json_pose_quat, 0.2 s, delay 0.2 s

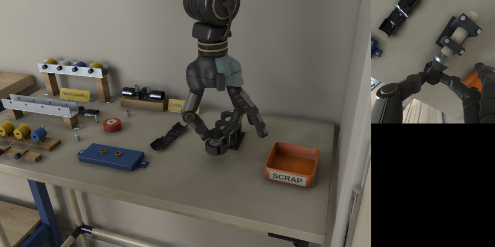R 700 0 90, 0 -1 -100, 91 -42 1, 25, tips 0 -25 175, 30 96 176, 0 23 178, -30 97 176. Camera 272 -558 500, 46 74 -49, 83 -56 -6
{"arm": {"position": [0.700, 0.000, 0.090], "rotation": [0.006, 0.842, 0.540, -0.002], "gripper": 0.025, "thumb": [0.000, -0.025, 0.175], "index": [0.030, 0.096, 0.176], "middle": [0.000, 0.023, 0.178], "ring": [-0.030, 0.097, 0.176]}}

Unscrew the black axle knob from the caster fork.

{"arm": {"position": [0.700, 0.000, 0.091], "rotation": [0.003, 0.553, 0.833, -0.002], "gripper": 0.010, "thumb": [0.000, -0.012, 0.171], "middle": [0.000, 0.002, 0.170]}}
